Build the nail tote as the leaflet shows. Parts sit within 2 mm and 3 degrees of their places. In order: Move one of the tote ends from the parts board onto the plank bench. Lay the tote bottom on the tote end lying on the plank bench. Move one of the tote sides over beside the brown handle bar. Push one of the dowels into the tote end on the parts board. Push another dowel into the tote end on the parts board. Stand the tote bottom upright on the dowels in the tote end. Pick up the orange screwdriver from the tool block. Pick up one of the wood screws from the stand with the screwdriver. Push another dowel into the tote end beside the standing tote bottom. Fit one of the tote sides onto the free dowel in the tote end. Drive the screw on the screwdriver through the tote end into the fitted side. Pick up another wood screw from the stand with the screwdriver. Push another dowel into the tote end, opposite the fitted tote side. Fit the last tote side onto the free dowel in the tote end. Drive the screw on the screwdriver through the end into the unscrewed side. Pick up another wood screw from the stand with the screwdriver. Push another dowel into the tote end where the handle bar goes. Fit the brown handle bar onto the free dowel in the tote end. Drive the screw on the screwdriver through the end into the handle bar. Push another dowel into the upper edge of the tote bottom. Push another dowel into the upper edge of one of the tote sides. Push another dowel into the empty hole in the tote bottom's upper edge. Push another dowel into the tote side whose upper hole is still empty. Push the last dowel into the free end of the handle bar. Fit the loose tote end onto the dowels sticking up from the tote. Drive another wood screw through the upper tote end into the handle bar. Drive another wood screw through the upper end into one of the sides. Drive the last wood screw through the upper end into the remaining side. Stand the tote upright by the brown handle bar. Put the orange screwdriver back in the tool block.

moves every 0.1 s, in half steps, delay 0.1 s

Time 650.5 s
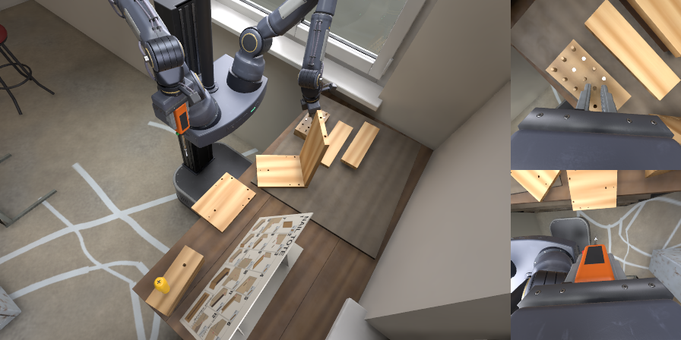C557 R458660394500600500439500421042e419596462 L588721466534594503510500401018e574605513

R390478440499542502500
R388478439499544502500
R390480440499542502500
R395480444499540502500
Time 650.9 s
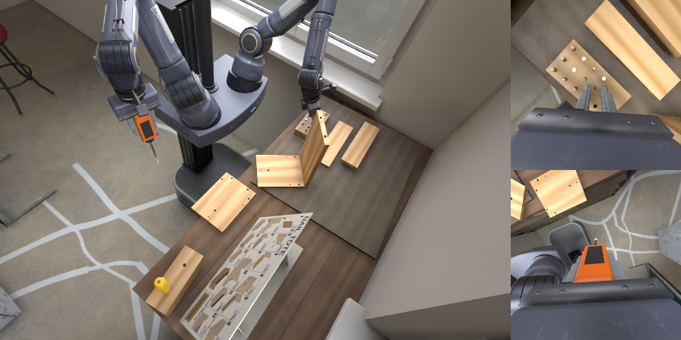C557 R436656382500600500418500443042e424593461 L588721466534594503510500401018e574605513

R415484453499532502500
R442488468499522502500
R470492484
R489494496
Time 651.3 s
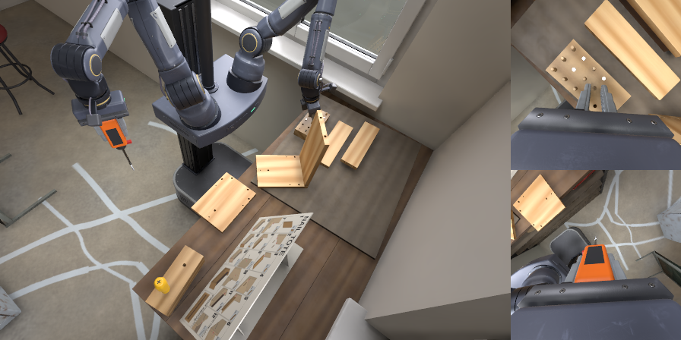C557 R421654374500600500408500461042e428590452 L588721466534594503510500401018e573605513

hold
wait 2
R499496502500502500500
R501496503
hold
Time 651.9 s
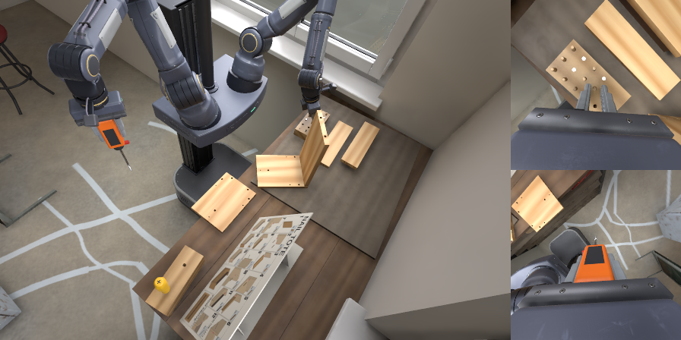C557 R420654374500600500408500461042e428590452 L588721466534594503510500401018e574605513

hold
hold
L501506503
L500514504
L500520504
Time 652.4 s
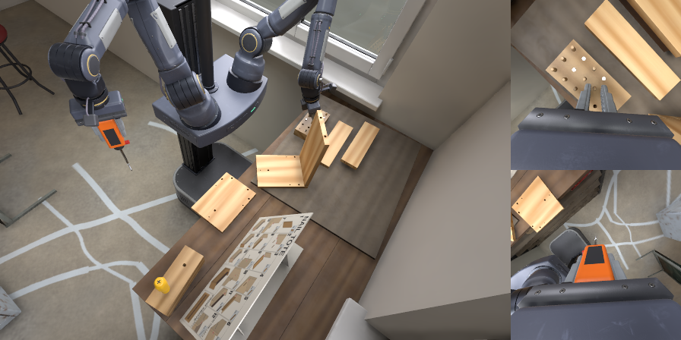C557 R420654374500600500408500461042e428590452 L588721466534594503510500401018e574605513

L501522503
L500520500
L499514502
L499506502
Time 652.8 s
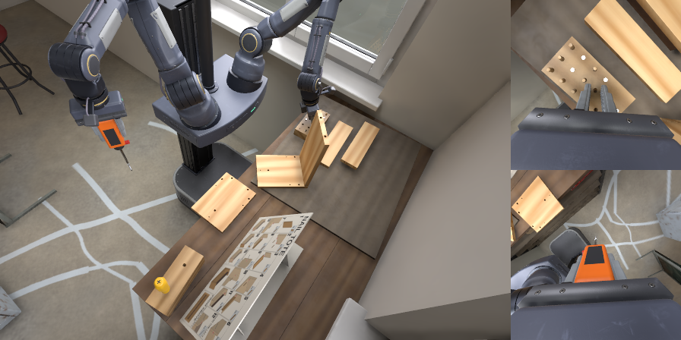C557 R420654374500600500408500461042e428590452 L588725466534594503510500401018e576607510

hold
hold
L499498502501500498482
hold
